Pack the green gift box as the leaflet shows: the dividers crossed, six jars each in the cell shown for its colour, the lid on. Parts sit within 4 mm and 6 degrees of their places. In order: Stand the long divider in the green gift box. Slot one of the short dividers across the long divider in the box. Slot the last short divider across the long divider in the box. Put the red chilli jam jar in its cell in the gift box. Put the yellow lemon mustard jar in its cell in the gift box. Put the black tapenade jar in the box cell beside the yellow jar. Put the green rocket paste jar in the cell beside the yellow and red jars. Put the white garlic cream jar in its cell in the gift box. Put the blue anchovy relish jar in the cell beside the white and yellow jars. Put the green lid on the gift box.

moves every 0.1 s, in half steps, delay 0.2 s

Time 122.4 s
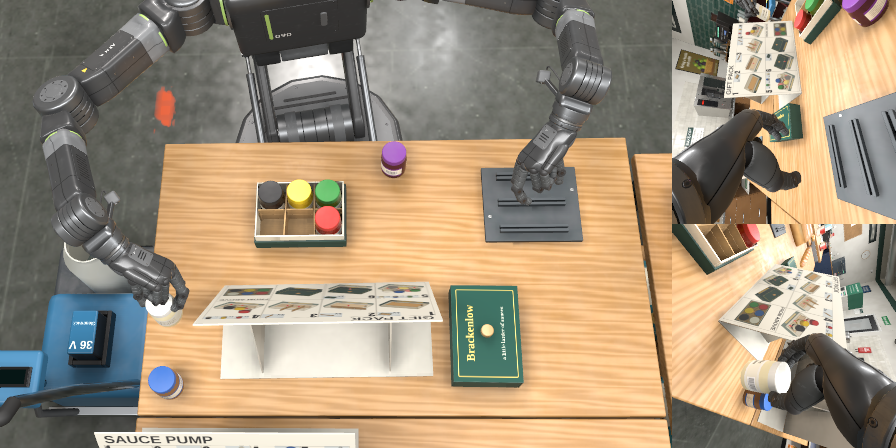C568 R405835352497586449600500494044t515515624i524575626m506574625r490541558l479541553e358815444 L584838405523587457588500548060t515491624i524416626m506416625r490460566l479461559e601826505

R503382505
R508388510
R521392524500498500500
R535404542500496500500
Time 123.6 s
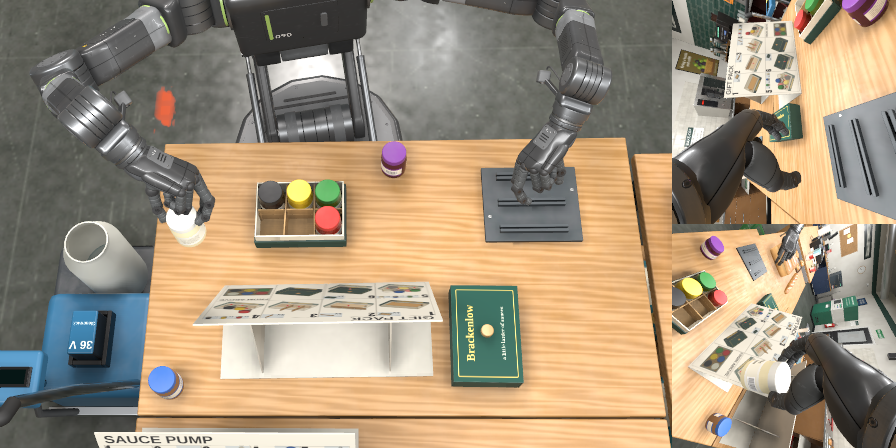C568 R427789377500586449600500501044t515515624i524574626m506574625r490542556l478542551e365793444 L584838405523587457588500548060t515491624i524416626m506416625r490460566l479461559e601826505

R567532579502494499500
R562552571502494500500
R549574558500494500500
R533592539
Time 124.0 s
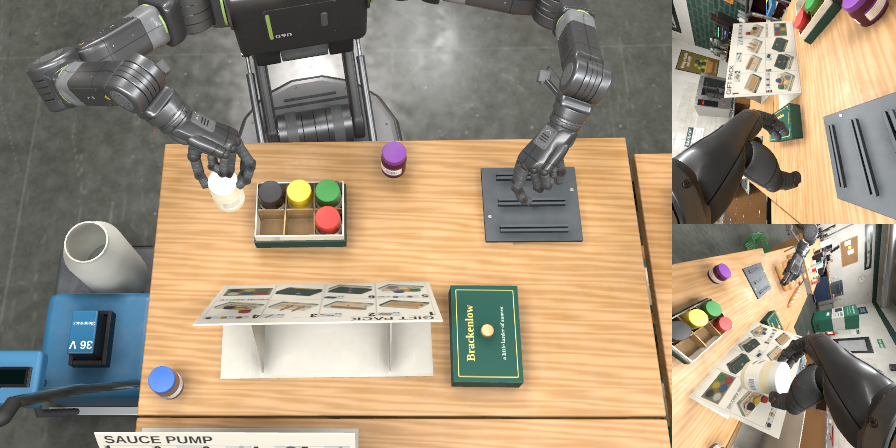C568 R441792392502586449600500505044t515515624i524574625m506574625r490543556l478542551e363794445 L584838405523587457588500548060t515491624i524416626m506416625r490460566l479461559e601826505

R518602525500498498500
R507608514e475544508
R500608506e477542511
R497606503500498500500
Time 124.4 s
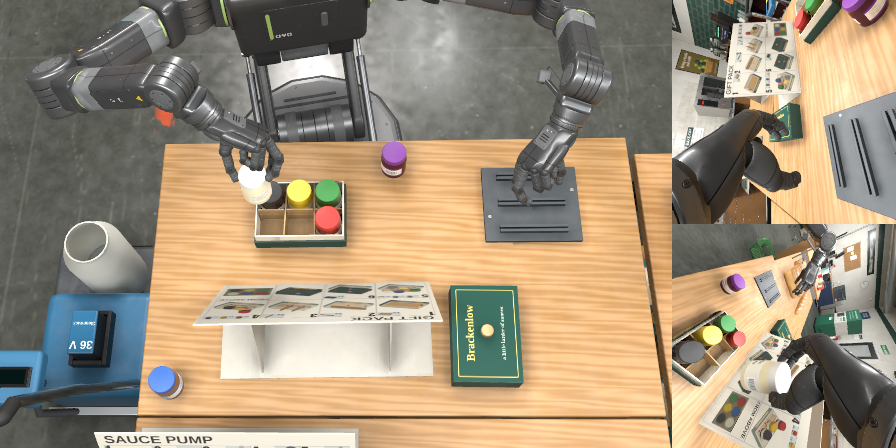C568 R451811403504586449600500508044t514515624i524574625m506574625r490543556l478542551e359801445 L584838405523587457588500548060t515491624i524416626m506416625r490460566l479461559e601826505

R497596503
R498580501
R500562502
R500548502
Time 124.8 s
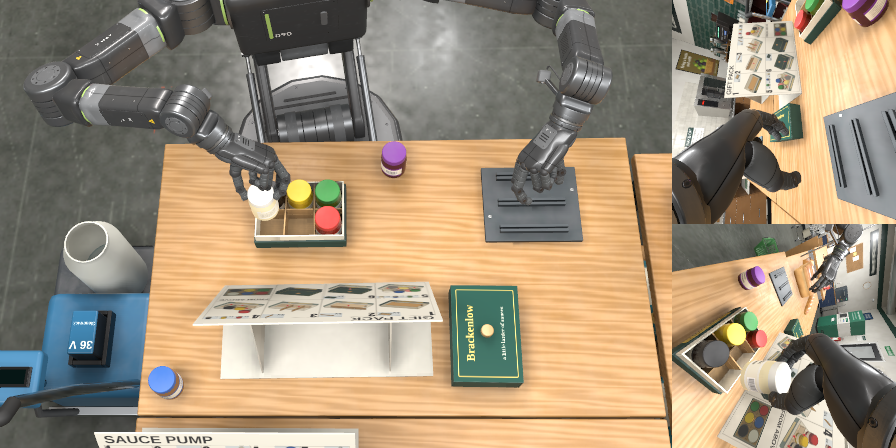C568 R451833403504586449600500509044t514515624i524574625m506574625r490543556l478542551e355810447 L584838406523587457588500548060t515491624i524416626m506416625r490460566l479461559e601826505

R498530501
hold
hold
R499496504
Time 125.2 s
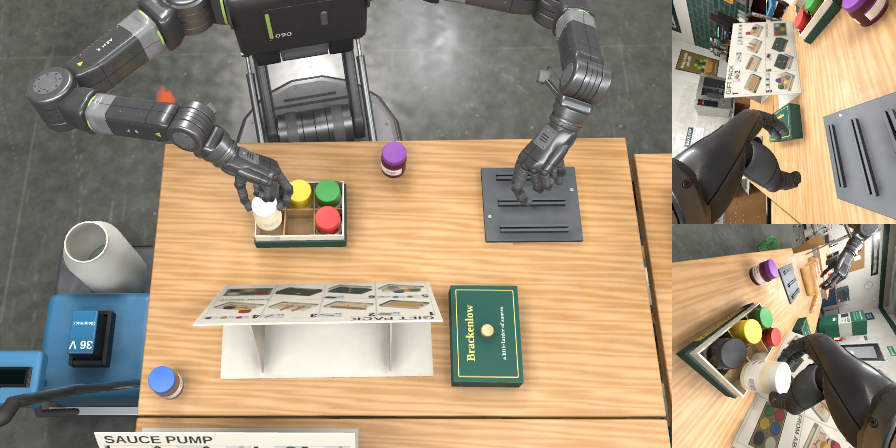C568 R451844403504586450600500509044t514515624i524574625m506574625r490543556l478542551e353815448 L584838405523587457588500548060t515491624i524416626m506416625r490460566l479461559e601826505

hold
R500498502
R498504500
R498514500502500499500
R498518501
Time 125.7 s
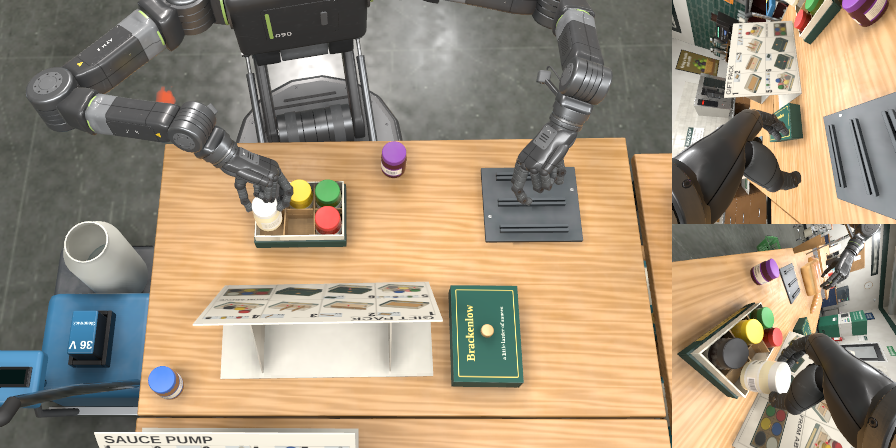C568 R451844403504586449600500509044t514515624i524574625m506574625r490543556l478542551e353815448 L584838405523587457588500548060t515491624i524416626m506416625r490460566l479461559e601826505

R500516502
R499518504e498502501
R499524504t502524495i499488498e498504501
R498530501e498510501
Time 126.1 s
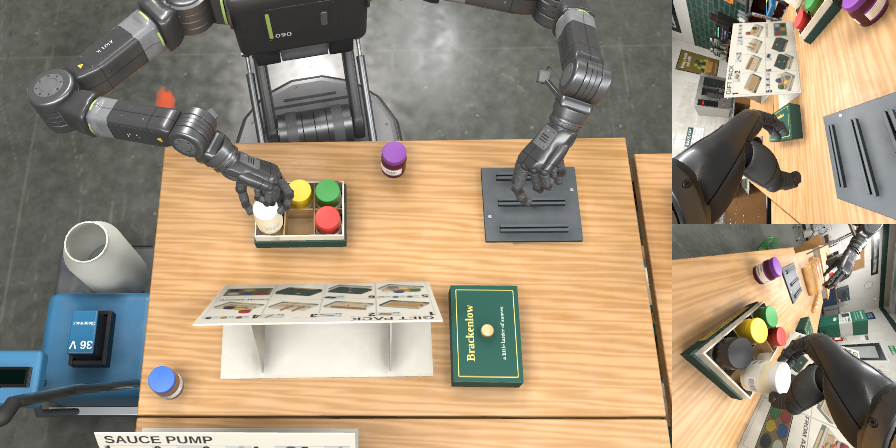C568 R451848403505587451600499509044t514515624i524574625m506574625r490543556l478542551e353817448 L584838405523587457588500548060t515491624i524416626m506416625r490460566l479461559e601826505

R500534502e500514500
R498536501e502514500
R500532502
R498524501
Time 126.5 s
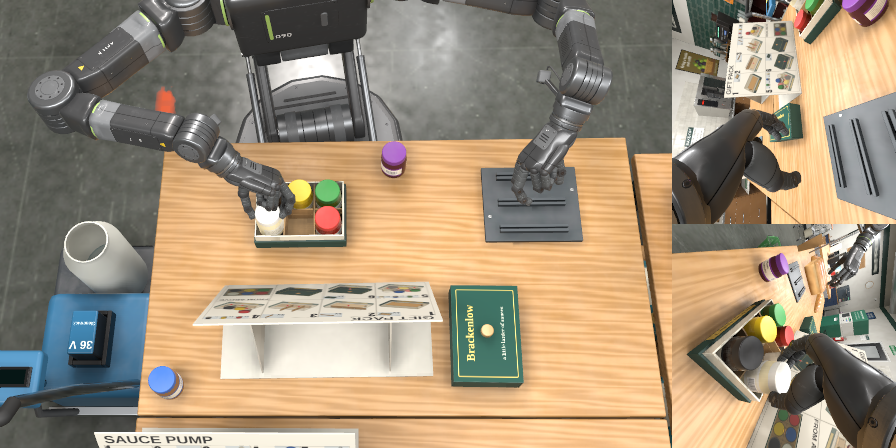C568 R451855403505587451600500509044t515515624i525574626m506574625r490543556l478542551e352819448 L584838405523587457588500548060t515491624i524416626m506416625r490460566l479461559e601826505

R498516501
R500506502
hold
hold
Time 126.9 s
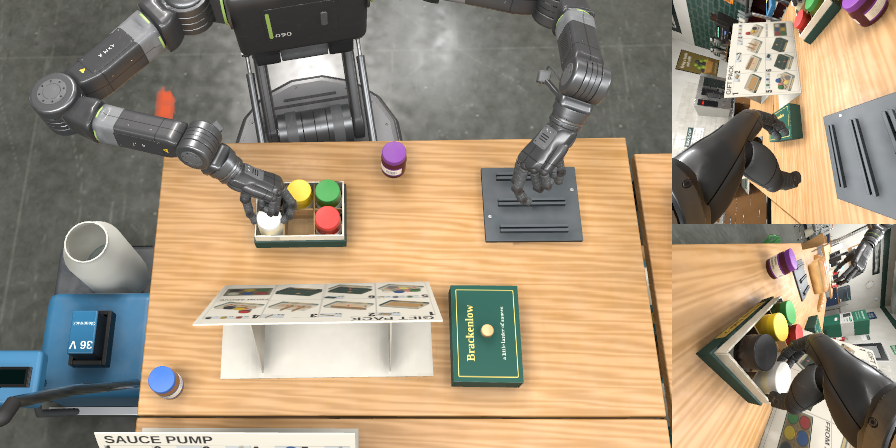C568 R451860403505587451600499509044t515515624i525574626m506574625r490543556l478542551e352821449 L584838406523587457588500548060t515491624i524416626m506416625r490460566l479461559e601826505

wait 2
R498498501t502512498i499494499m500494499
Rt501500500i500500501m500499500
R498496501t500499500i500501500m500501500
R498492501t500499500i500502500m500502500
R498478501t500499500m500502500
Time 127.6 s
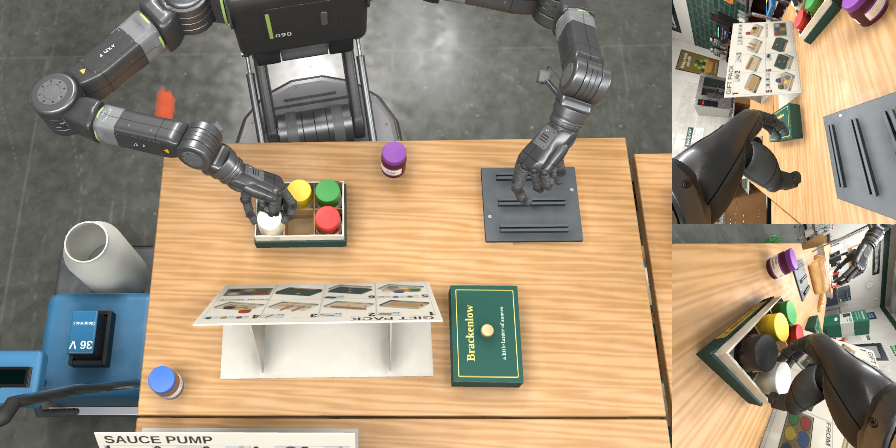C568 R452861403505587450600499509047t515514624i525575626m506575626r490543556l478542551e352821449 L584838405523587457588500548060t515491624i524416626m506416625r490460566l479461559e601826505

R498456501t500498500i500502500m500502500
R500430502t500494500i500508500m500507500r500499502l501498502
R498408500500502500500t500496500r500498506l501497503
R491396496503508497500t500498500i499505500l500499504e504456499
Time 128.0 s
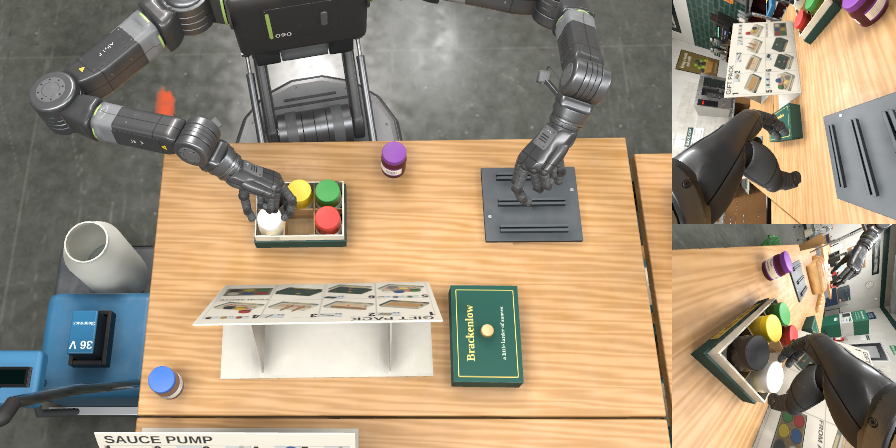C568 R451855403505587450600499509051t515512624i525578626m506578626r490542556l478542551e352820449 L584838405523587457588500548060t515491624i524416626m506416625r490460566l479461559e601826505

R484396492504516491500l500499503
R475416485506526485500r500500502
R469442484509530482500r500500502l501500502
R466460479509534480500r500500502l501500502
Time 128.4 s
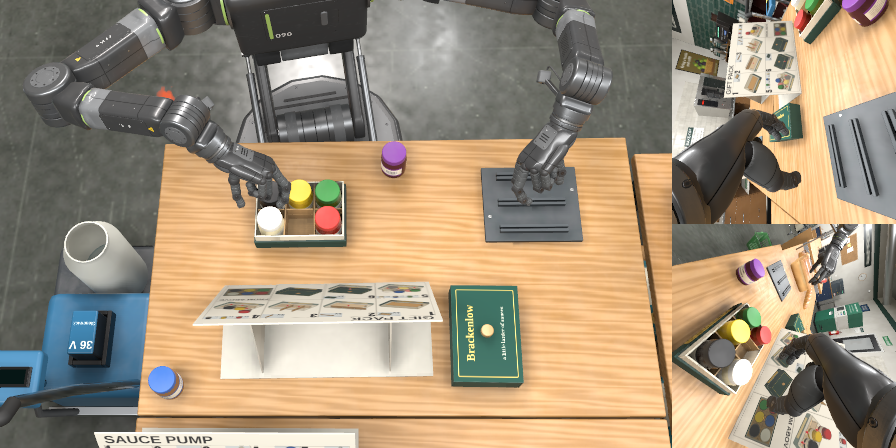C568 R450835402505588452600495501060t515509624i524584626m506584626r490541562l478539556e353812449 L584838405523587457588500548060t515491624i524416626m506416625r490460566l479461559e601826505

R468472480509534480500r500500502
R469480482509532482500r500500502l500500502
R468484481509532482500
R468490481507534481500
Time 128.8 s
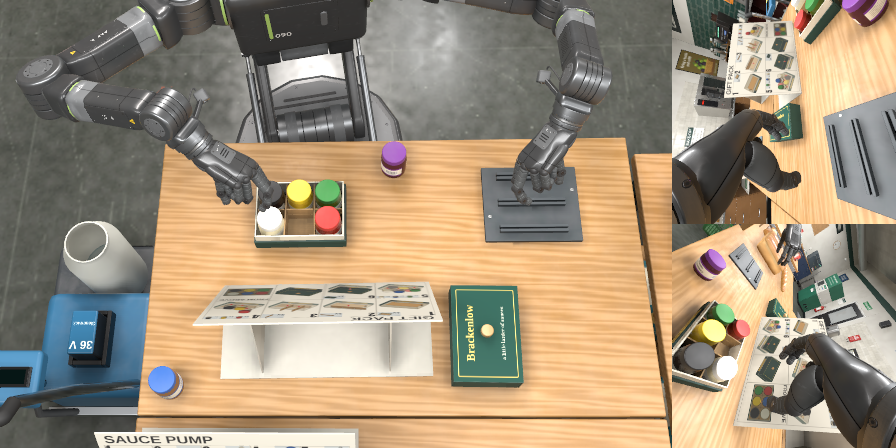C568 R443827397506590457596482477060t515509624i524585626m506584626r490541564l479539558e350811452 L584838405523587457588500548060t515491624i524416626m506416625r490460566l479461559e601826505

R468494481507534481500l500500501
R468496481509532480500
R468496481509532480500t500501500
R468496481509532482500
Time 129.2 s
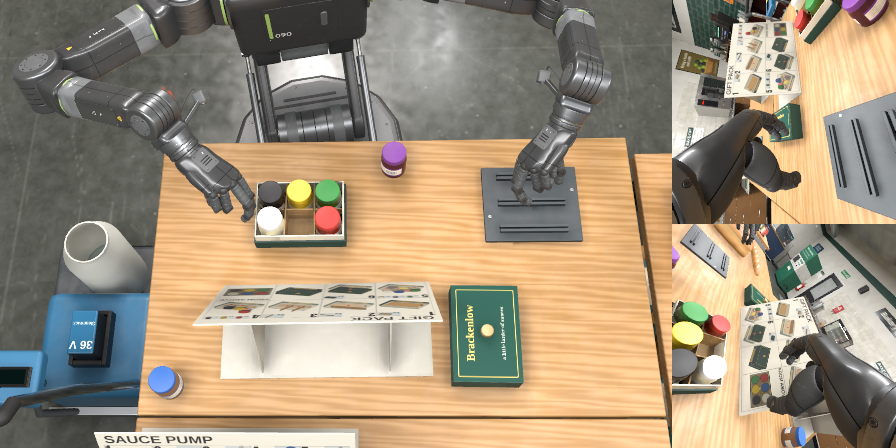C568 R437826393509592461584472454060t515509624i524585626m506584626r490541566l478539559e346812456 L584838405523587457588500548060t515491624i524416626m506416625r490460566l479461559e601826505

R468496480509534482500
R468498480509534482500e490498514
R469500478509534482500
R469498478507532481500
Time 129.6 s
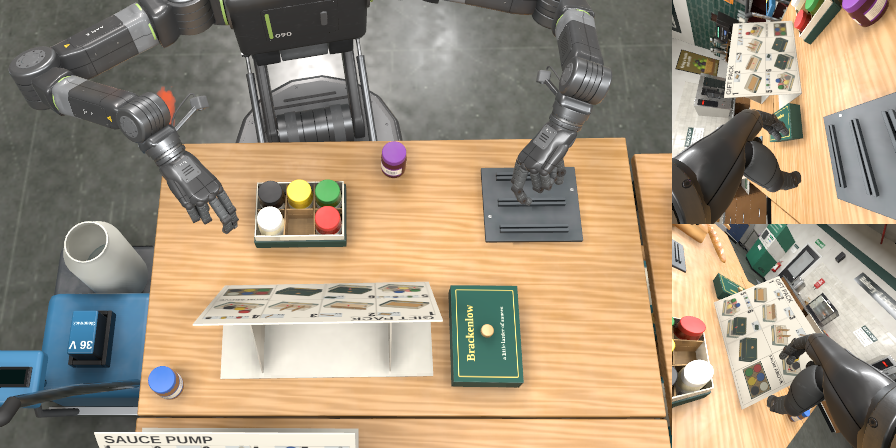C568 R431825389513593465566466433060t515509624i524585626m506584626r490541566l478539559e344813459 L584838405523587457588500548060t515491624i524416626m506416625r490460566l479461559e601826505

R467498475509532482500
R467498475509532482500
R468498473509534482500
R468498471509534480500
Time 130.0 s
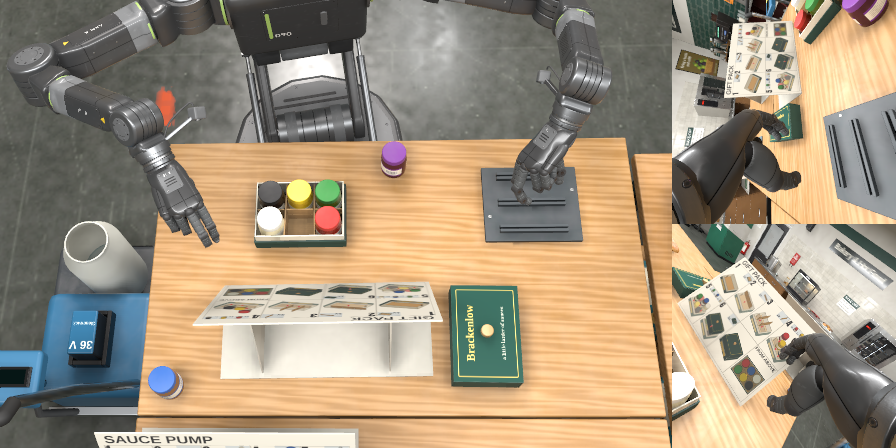C568 R425825384518593468544463418060t515509624i524585626m506584626r490541566l478539559e343814461 L584838405523587457588500548060t515491624i524416626m506416625r490460566l479461559e601826505

R470498470507534479500
R469498467507534481500
R470498465509532482500
R470496464509532482500
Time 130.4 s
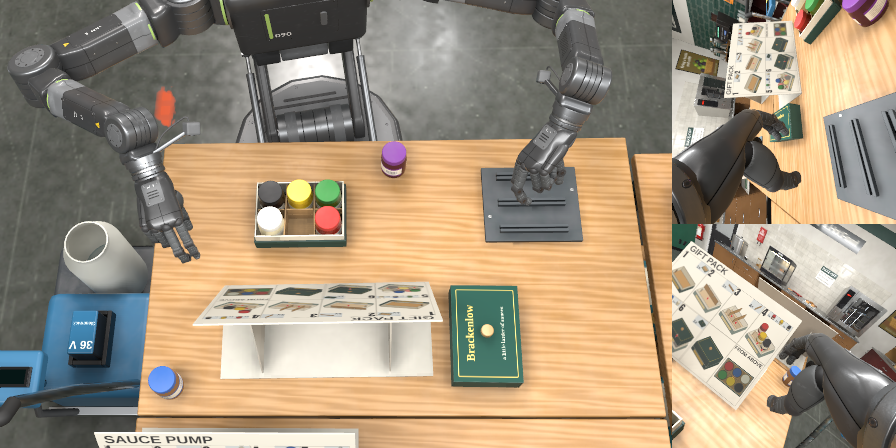C568 R419826377523592469518464408060t515509624i524585626m506584626r490541566l478539559e343814461 L584838405523587457588500548060t515491624i524416626m506416625r490460566l479461559e601826505

R471498462509534482500
R470498457509534482500
R471500453509532482500e516492479
R470500447509532482500
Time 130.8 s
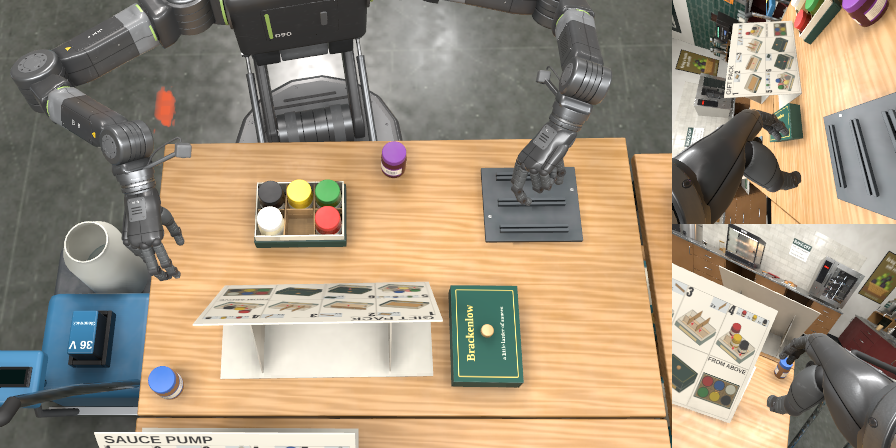C568 R413826369528591469491470405060t515509624i524585626m506584626r490541566l478539559e345814458 L584838405523587457588500548060t515491624i524416626m506416625r490460566l479461559e601826505

R472498441507534481500
R474498432507534481500
R474498423509534482500
R476498409509532482500
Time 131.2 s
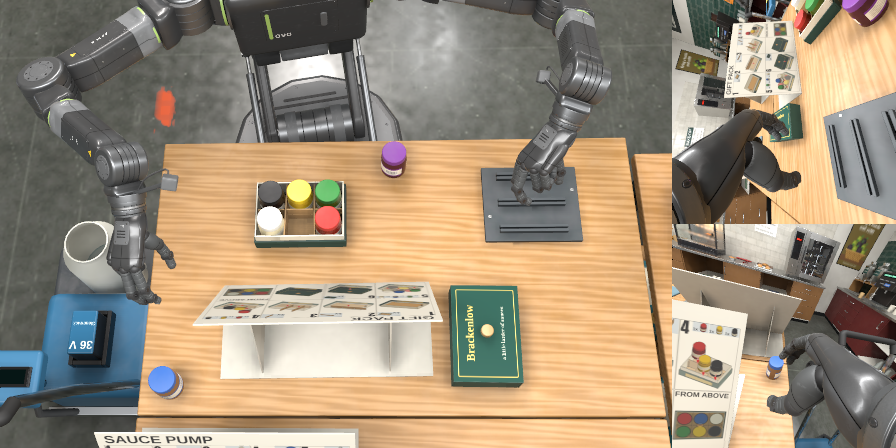C568 R407826357533589468465480408060t515509624i524585626m506584626r490541566l478539559e349813453 L584838405523587457588500548060t515491624i524416626m506416625r490460566l479461559e601826505

R477500397509534482500e571486440
R477510393507534481500
R478524400506530483500
R482556425505522487500
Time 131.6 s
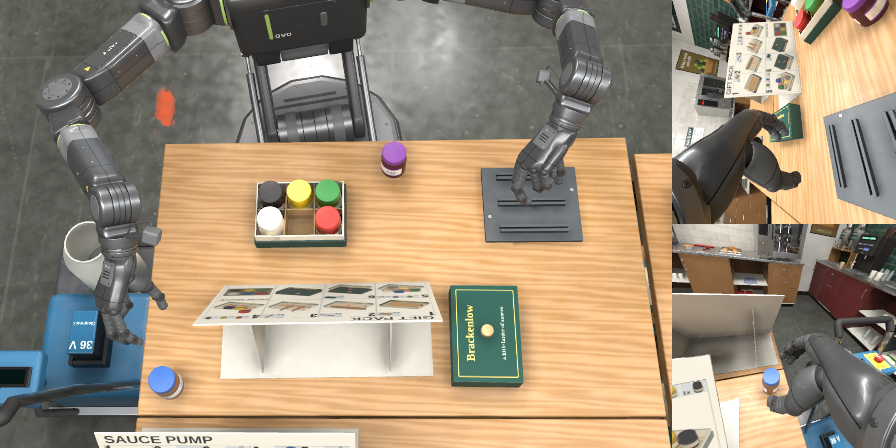C568 R403826337537586466443492418060t515509624i524585626m506584626r490541566l478539560e360812442 L584838405523587457588500548060t515491624i524416626m506416625r490460566l479461559e601826505

R487584453502516492500
R493598480
R497594495e493540502
R498572501
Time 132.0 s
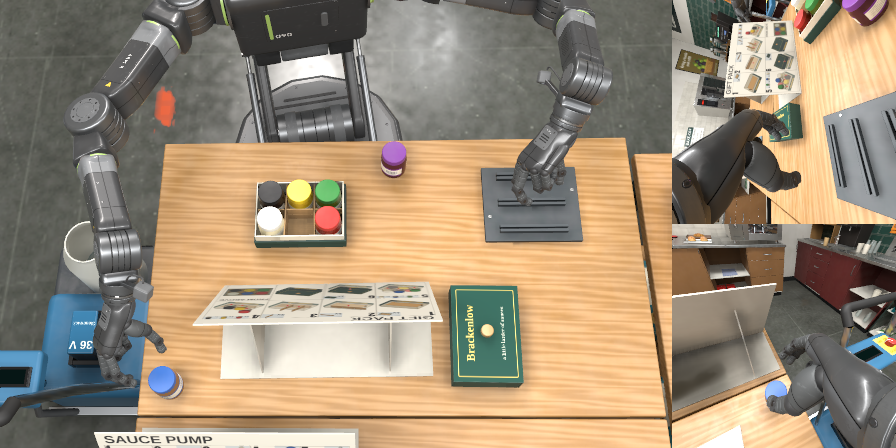C568 R400839323539585464431500427060t515509624i524585626m506584626r490541566l478539560e374814433 L584838405523587457588500548060t515491624i524416626m506416625r490460566l479461559e601826505

R499550504
R499522504
R500506502
hold
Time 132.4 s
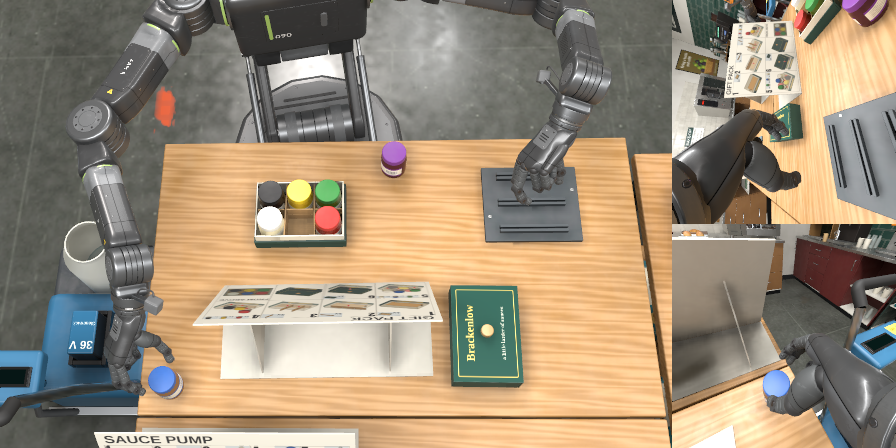C568 R400852323539584463431500427060t515509624i524585626m506584626r490541566l478539560e372821434 L584838405523587457588500548060t515491624i524416626m506416625r490460566l479461559e601826505

R500498502
hold
R500502502
R502512499
R503522497
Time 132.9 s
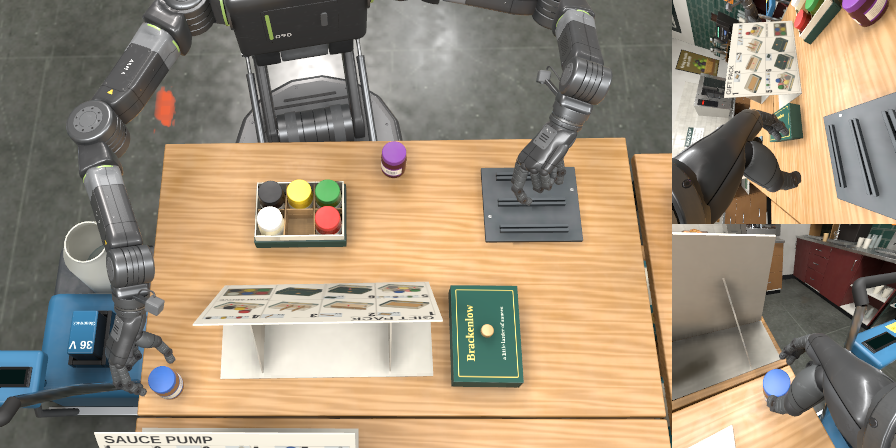C568 R400854323539584463431500427060t515509624i524585626m506584626r490541566l478539560e372822434 L584838405523587457588500548060t515491624i524416626m506416625r490460566l479461559e601826505

R503528497
R502528499
R500524500
R500516502
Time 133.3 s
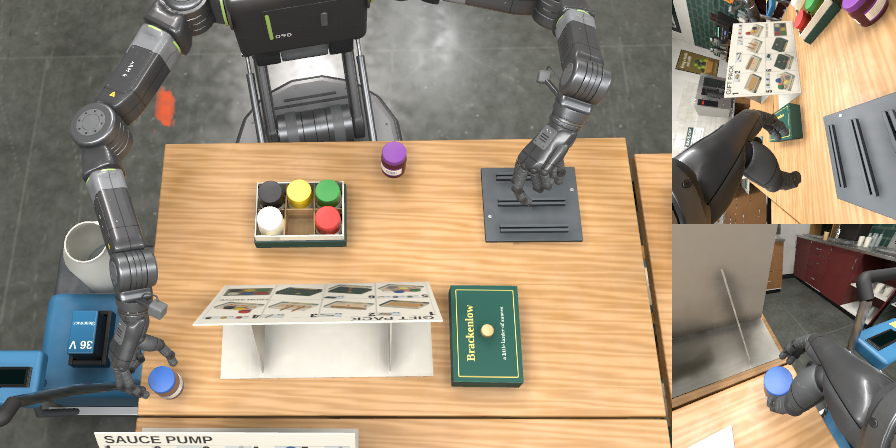C568 R401858322539584463431500427060t515509624i524585626m506584626r490541566l478539560e373824433 L584838405523587457588500548060t515491624i524416626m506416625r490460566l479461559e601826505

hold
hold
R500498502
hold
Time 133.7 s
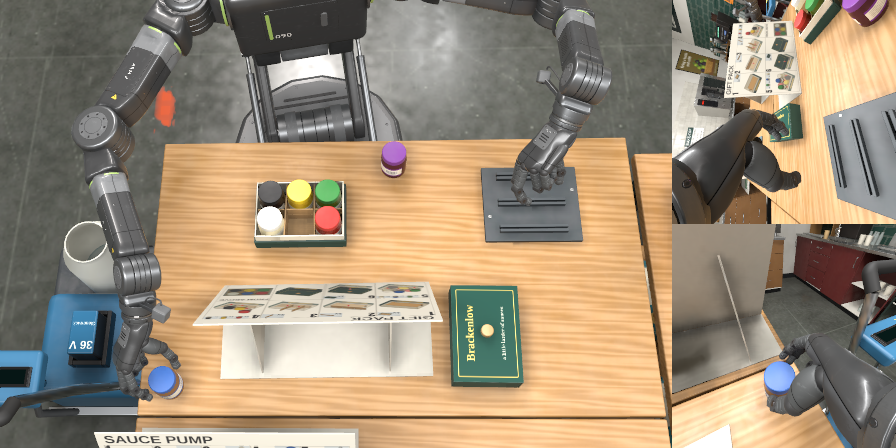C568 R401862322539584463431500427060t515509624i524585626m506584626r490541566l478539560e374826433 L584838405523587457588500548060t515491624i524416626m506416625r490460566l479461559e601826505

Rt500503500m500497500
Rt500505500i500497500m500495500
Rm500495500
Rt500504500i500497500m500494500
Rt500504500i500496500m500494500
Rt500499500i500495500m500494500
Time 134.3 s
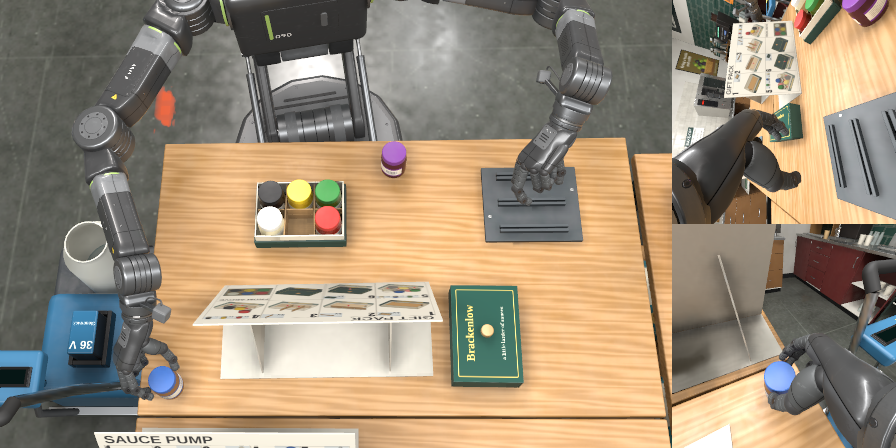C568 R401862322539584463431500427052t515514624i524582626m506579626r490541566l478539560e374826433 L584838405523587457588500548060t515491624i524416626m506416625r490460566l479461559e601826505

Ri500495499m500500499
Ri500494499m500500499
Ri500494500
Rt500504500i500499500m500498500
Rt501514499i499495499m500494499r500500498l501500498
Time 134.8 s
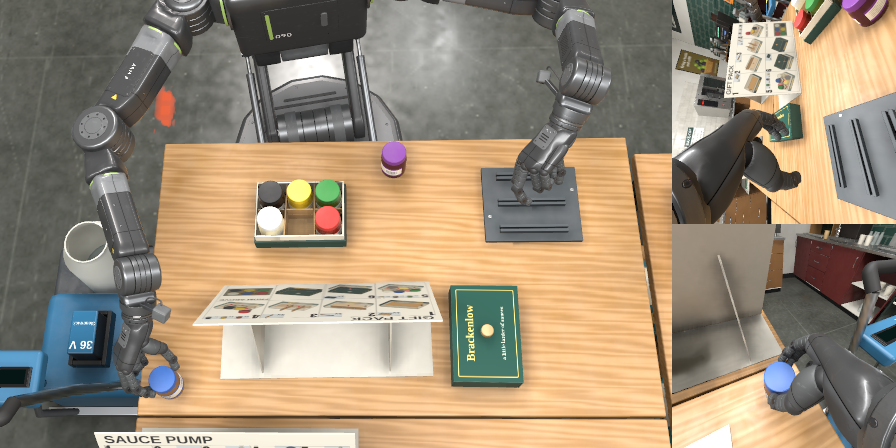C568 R401862321539584463431500427049t515512624i524576625m506576625r490541566l478539560e374826433 L584838405523587457588500548060t515491624i524416626m506416625r490460566l479461559e601826505

Rt502522497i499491498m499490498r500500497
R499494504t502523496i499489498m499489497l501501497
R497480503t501524495i499487497m500487496r500500497
R497458503r500500497l501501498
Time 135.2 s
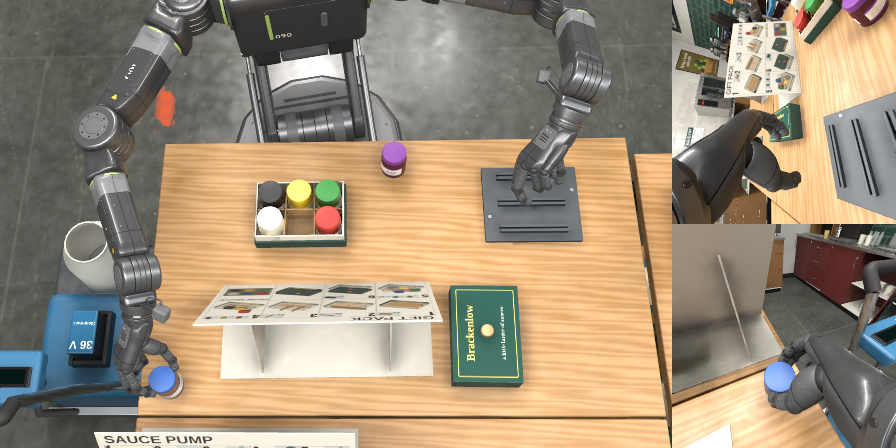C568 R401862322539584463431500427045t515515625i524575625m506575625r490541564l479539558e374826433 L584838405523587457588500548060t515491624i524416626m506416625r490460566l479461559e601826505

R499428504l500500498
R501408511t502524495r500500497l500500498e500458500
R505400530500496500500e483454512
R505406553500492500500t503524495r500501497l500501498e460462527
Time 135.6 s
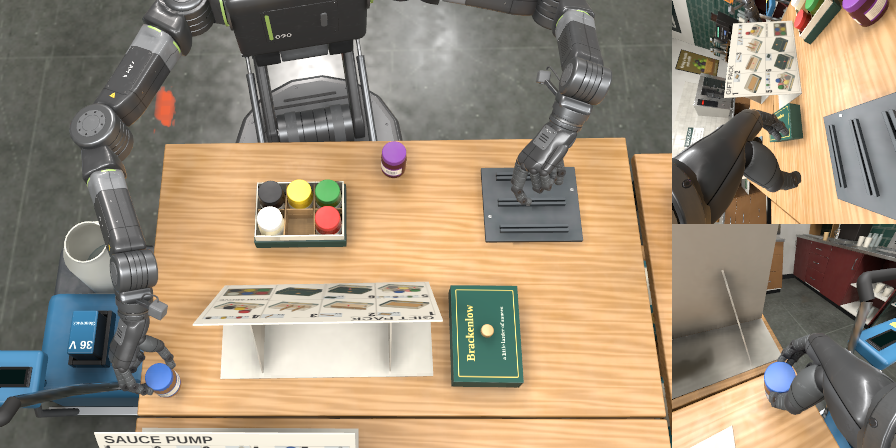C568 R401855322539584463431500427044t514515624i524574625m507575625r490541561l479540555e373823433 L584838405523587457588500548060t515491624i524416626m506416625r490460566l479461559e601826505

R507432580500488500500
R510458598500486500500
R514480609500484498500r500501498l500501498
R515492611500484498500
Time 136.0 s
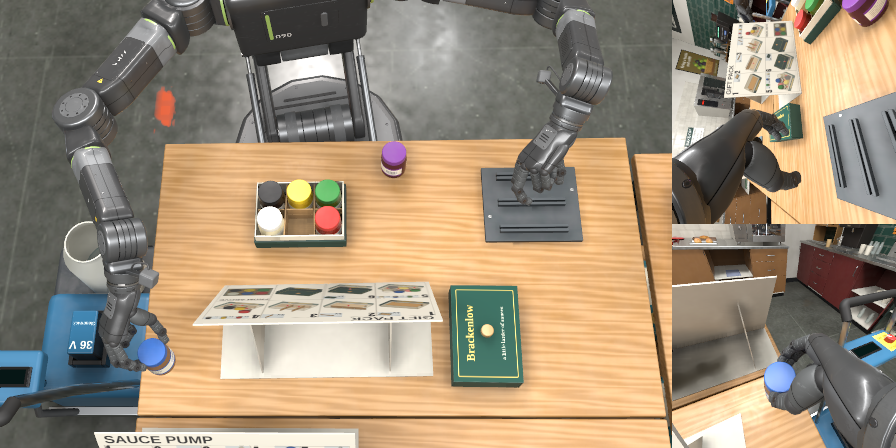C568 R403837331540584465435499424044t514515624i524574625m507575625r490541558l478541553e366815438 L584838406523587457588500548060t515491624i524416626m506416625r490460566l479461559e601826505

R515498611502482500500e439506561
R517498612502482500500e445500562
R524498609500478498500e452502560
R531500607500474498500e459506556
